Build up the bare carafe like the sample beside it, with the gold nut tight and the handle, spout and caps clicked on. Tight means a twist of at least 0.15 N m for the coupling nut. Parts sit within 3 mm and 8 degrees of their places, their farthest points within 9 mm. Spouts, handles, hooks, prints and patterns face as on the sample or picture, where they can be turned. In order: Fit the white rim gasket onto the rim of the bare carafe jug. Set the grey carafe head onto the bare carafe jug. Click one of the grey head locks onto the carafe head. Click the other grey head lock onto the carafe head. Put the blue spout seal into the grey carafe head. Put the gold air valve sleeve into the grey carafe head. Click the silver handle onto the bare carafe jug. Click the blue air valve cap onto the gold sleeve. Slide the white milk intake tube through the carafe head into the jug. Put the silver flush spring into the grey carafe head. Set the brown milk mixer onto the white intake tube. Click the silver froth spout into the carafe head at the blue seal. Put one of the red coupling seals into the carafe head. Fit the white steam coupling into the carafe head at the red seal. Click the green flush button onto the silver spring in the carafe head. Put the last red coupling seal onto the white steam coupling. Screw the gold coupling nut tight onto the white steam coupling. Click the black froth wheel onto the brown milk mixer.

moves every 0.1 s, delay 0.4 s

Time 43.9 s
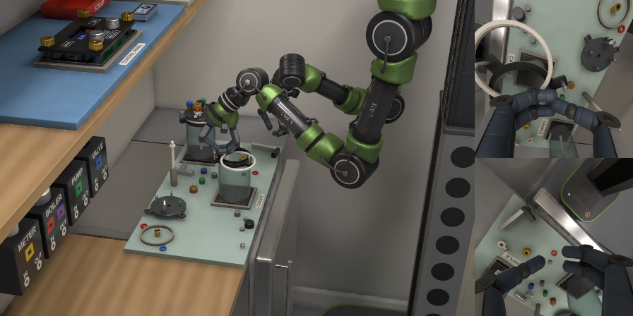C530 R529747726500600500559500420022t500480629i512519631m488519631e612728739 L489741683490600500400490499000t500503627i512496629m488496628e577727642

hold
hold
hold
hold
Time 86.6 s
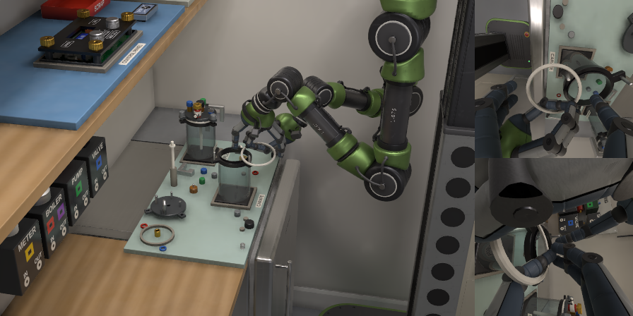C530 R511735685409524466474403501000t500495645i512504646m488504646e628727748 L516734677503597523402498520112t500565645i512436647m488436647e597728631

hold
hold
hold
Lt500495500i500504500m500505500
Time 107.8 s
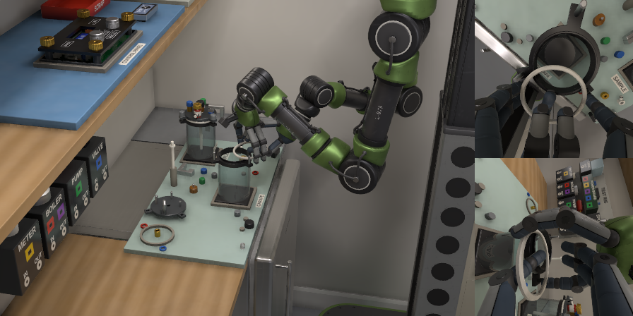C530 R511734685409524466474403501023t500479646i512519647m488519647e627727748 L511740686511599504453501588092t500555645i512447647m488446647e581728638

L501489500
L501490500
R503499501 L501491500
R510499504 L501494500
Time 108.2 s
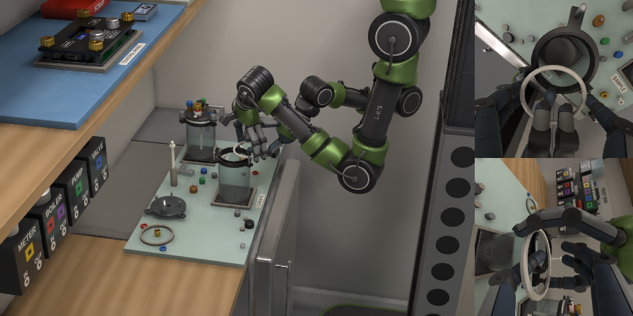C530 R511734685409524466474403501023t500479646i512519647m488519647e627728748 L511738685511599504453502588092t500555645i512446647m488446647e581728638

R520498508 L501495500
R529498511
R534497514 L501496500
R536498518 L499495500500502500500
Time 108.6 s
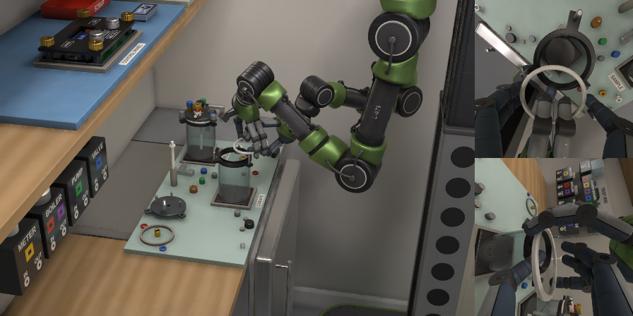C530 R511734685409524466474403501023t500479646i512519647m488519647e627727748 L511735685511599504453502588092t500555645i512446647m488446647e579727639

R535498524 L497493499500504501500
R530498533 L494492498500506502500
R525498540 L493493498500507502500
R518499540 L491495497500508503500
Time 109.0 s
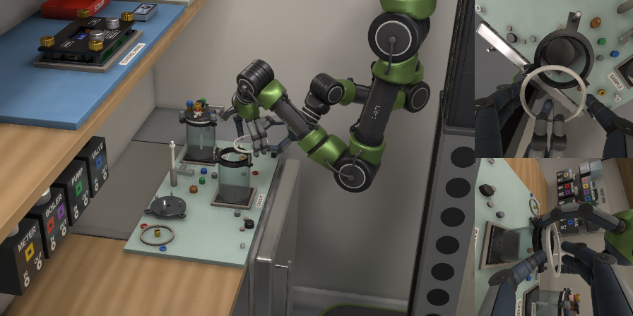C530 R520734689409524466474404501023t500479646i512519647m488519647e634726753 L511734686511599504453501588092t500555645i512446647m488446647e579727639

R513499535 L491497497500508503500
R507499522 L490499496500509503500
R504499511 L489499496500509503500
L489500496500510503500
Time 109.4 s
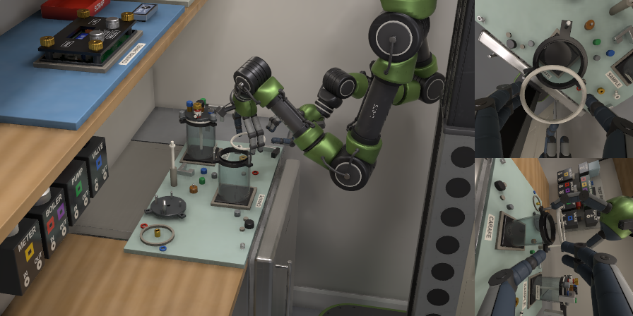C530 R529733700409524466474404501023t500479646i512519647m488519647e647721759 L509732685509600503458501591092t500555645i512446647m488446647e576727640

L489500497500510503500
L490500497499510503500
L490500497499509503500
L491503497499508502500
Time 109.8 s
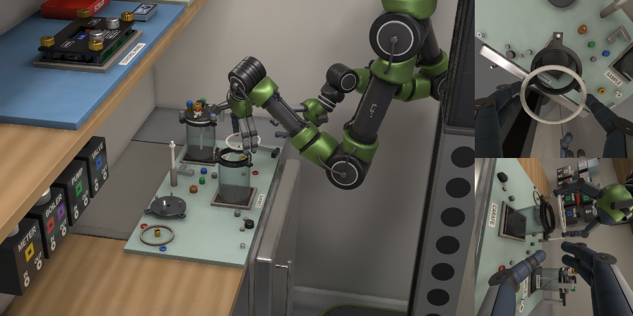C530 R531733707409524466474403501023t500479646i512519647m488519647e657718757 L506732684507600503466500594092t500555645i512446647m488446647e573726640

L493508497500507502500
L496511498500505501500
L498513499
L500511499
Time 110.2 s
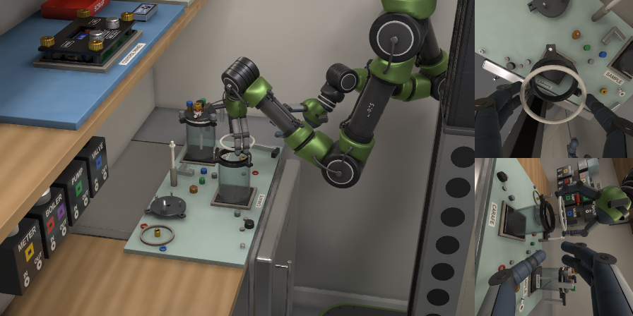C530 R531733707409524466474403501023t500479646i512519647m488519647e657717757 L501732683503600501478499598092t500555645i512446647m488446647e570725641

L501508499
hold
L501502500
hold
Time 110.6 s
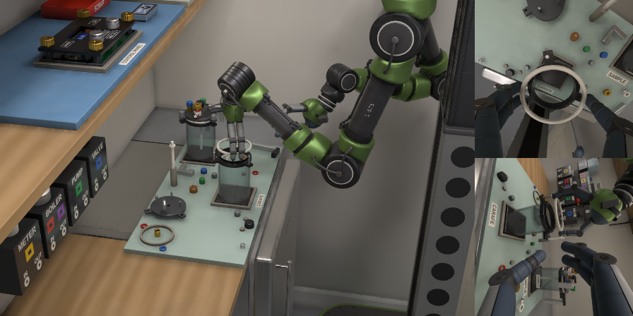C530 R531733707409524466474403501023t500479646i512519647m488519647e657717757 L500736683502600501484499599092t500555645i512446647m488446647e570725641

hold
hold
hold
hold
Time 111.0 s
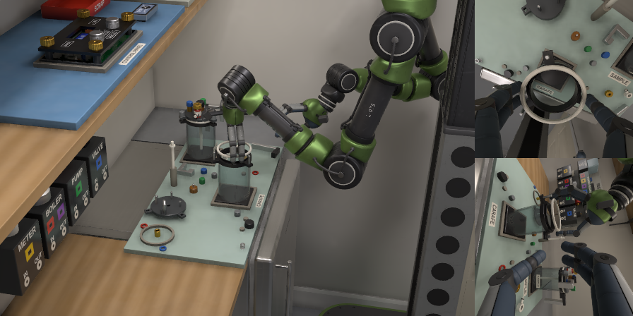C530 R531733707409524466474403501023t500479646i512519647m488519647e657717757 L500737683502600501484500599092t500555645i512446647m488446647e571726640

L501500499
L501503499500500501500
L501505499
L501507500
L501507500
L501507500
L501506500
L501504499
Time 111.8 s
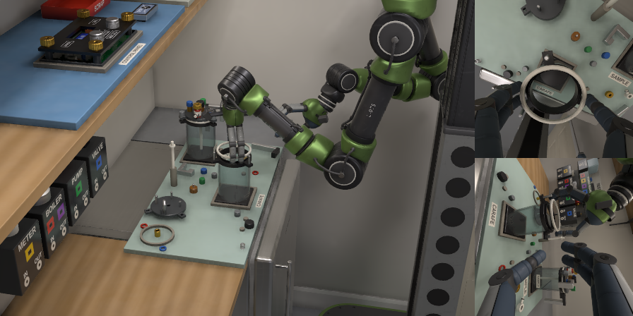C530 R531733707409524466474403501023t500479646i512519647m488519647e657718757 L500738683502600501484499599092t500555645i512446647m488446647e572726640

hold
hold
Li500504500
Lt500497500i500502500m500502500
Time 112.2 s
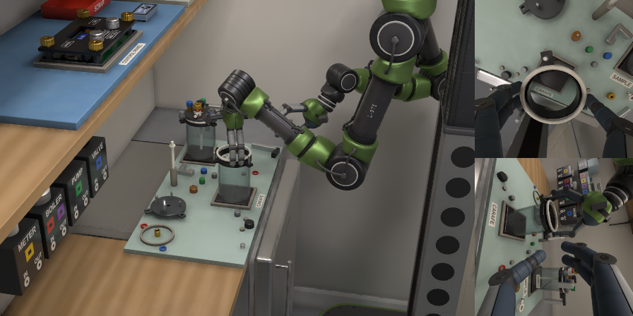C530 R531733707409524466474403501023t500479646i512519647m488519647e657718757 L499741683502600501484499599092t500555645i512446647m488446647e573726640

Lt500501500i500499500m500499500
Lt500502500i500498500m500498500
L501500500t500503500i500497500m500497500
Lt500504500i500496500m500496500
Lt500505500i500496500m500496500
Lt500503500i500497500
Li500498500
hold
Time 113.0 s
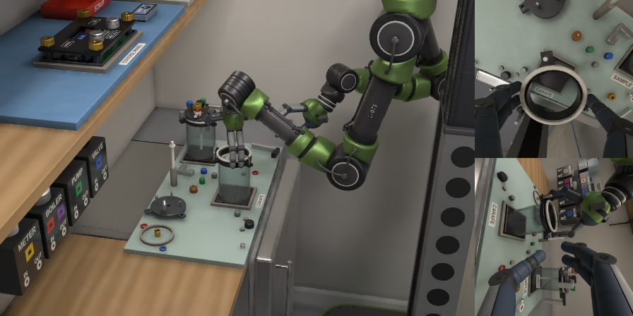C530 R531733707409524466474403501023t500479646i512519647m488519647e657718757 L499741683502600501484499599095t500557645i512445647m488444646e573726640

hold
L501498499
L501496499
hold
L501497500
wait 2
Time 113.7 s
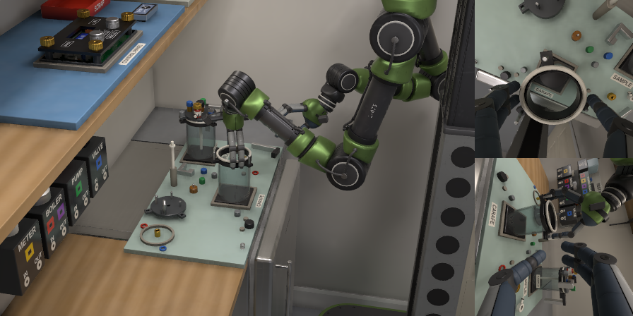C530 R531733707409524466474403501023t500479646i512519647m488519647e657718757 L499741683502600501484499599103t500561645i512441647m488441647e573726640

hold
Ri500501500m500501500
Rt500491503i500509503m500510503
Rt500473505i500527505m500528505
Rt500459502i500542502m500540502
Rt500455497i500542498m500543497
Rt500468495i500532495m500532495
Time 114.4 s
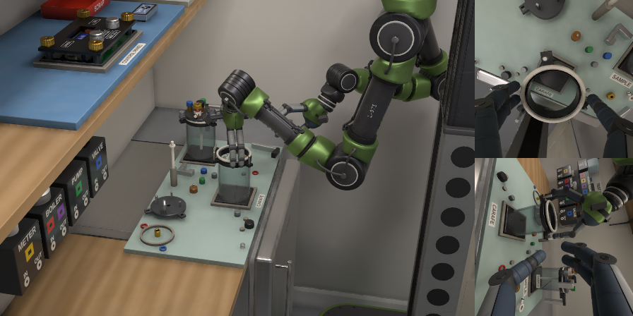C530 R531733707409524466474403501023t500479646i512520647m488519647e657718757 L499740683502600501484499599103t500561645i512441647m488441647e573726640

hold
hold
hold
R500497501498501498500t500505500i500496500m500496500 L501490499t500505500i500495500m500495500
